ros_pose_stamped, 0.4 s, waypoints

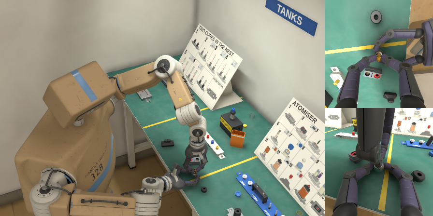R 433 155 10, 61 73 -31, 76 -64 0, 20, tips 0 -18 146, 0 18 147. L 437 157 37, 1 0 -100, -85 -53 -1, 7, tips 0 12 146, 0 -11 146. Base. Camera 540 -931 1227, -17 76 -62, 98 21 -1
right_pose: {position: {x: 0.4329, y: 0.1550, z: 0.0104}, orientation: {x: -0.734, y: -0.341, z: -0.532, w: 0.248}}
right_gripper: {position: 0.0199}
right_thumb: {thumb_x: 0.0000, thumb_y: -0.0183, thumb_z: 0.1463}
right_index: {index_x: 0.0000, index_y: 0.0182, index_z: 0.1467}
left_pose: {position: {x: 0.4368, y: 0.1567, z: 0.0366}, orientation: {x: -0.876, y: 0.483, z: -0.002, w: 0.002}}
left_gripper: {position: 0.0069}
left_thumb: {thumb_x: 0.0000, thumb_y: 0.0120, thumb_z: 0.1455}
left_index: {index_x: 0.0000, index_y: -0.0114, index_z: 0.1456}
base: {forward: 0.0000, left: 0.0000, turn_left: 0.000}

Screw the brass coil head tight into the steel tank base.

right_pose: {position: {x: 0.4334, y: 0.1552, z: 0.0101}, orientation: {x: -0.734, y: -0.341, z: -0.532, w: 0.248}}
right_gripper: {position: 0.0320}
right_thumb: {thumb_x: 0.0000, thumb_y: -0.0254, thumb_z: 0.1465}
right_index: {index_x: 0.0000, index_y: 0.0250, index_z: 0.1470}
left_pose: {position: {x: 0.4367, y: 0.1576, z: 0.0386}, orientation: {x: -0.891, y: 0.454, z: 0.000, w: 0.001}}
left_gripper: {position: 0.0186}
left_thumb: {thumb_x: 0.0000, thumb_y: 0.0187, thumb_z: 0.1455}
left_index: {index_x: 0.0000, index_y: -0.0182, index_z: 0.1459}
base: {forward: 0.0000, left: -0.0001, turn_left: 0.000}
